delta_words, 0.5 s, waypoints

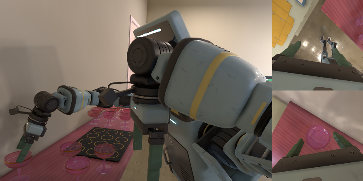R -414 350 636, -37 90 -23, -53 0 85, 101. L 28 193 354, 0 100 0, -23 0 97, 110. Base. Camera 465, 1 14 99, 100 -6 0

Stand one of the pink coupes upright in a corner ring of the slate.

R left 8 down 19 near 5 tipaway 0 close 17 L right 0 B500500500
